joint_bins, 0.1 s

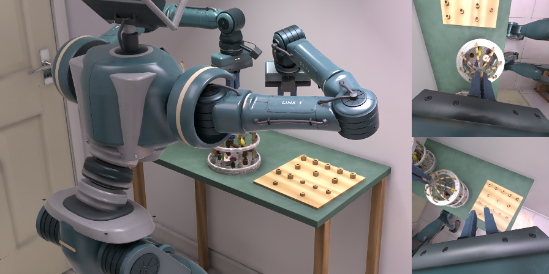R joints 101 72 -77 136 -84 79 -151, 368 -198 257, 37 29 -88, 62 -79 0, 18. L joints 104 17 -88 102 104 -92 -16, 387 1 222, 0 -1 -100, -98 20 0, 4. Torso joints 244. Base. Camera -906 -1119 864, 66 63 -41, 68 -73 -4

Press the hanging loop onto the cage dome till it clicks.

128 128 128 128 128 128 128 41 128 128 128 128 128 128 128 0 128 128 128 128
